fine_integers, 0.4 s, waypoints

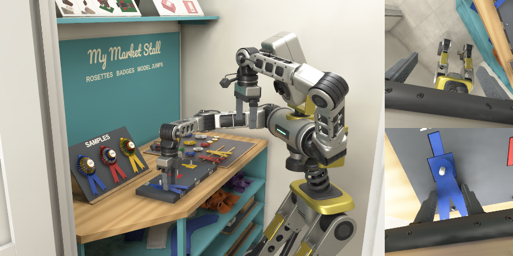R 538 -53 903, 0 0 -100, -67 -75 0, 46. L 313 135 1192, 0 0 -100, 0 -100 0, 110. Base. Camera 789 1346 1533, -23 -93 -27, -97 24 0
53774,-5346,90348,29329,-11202,35,4629,31345,13519,119159,31399,13,0,11000,0,0,0

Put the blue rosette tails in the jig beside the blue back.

53774,-5347,89648,29340,-11197,29,4482,31355,13524,119168,31401,12,0,11000,-19,0,-1
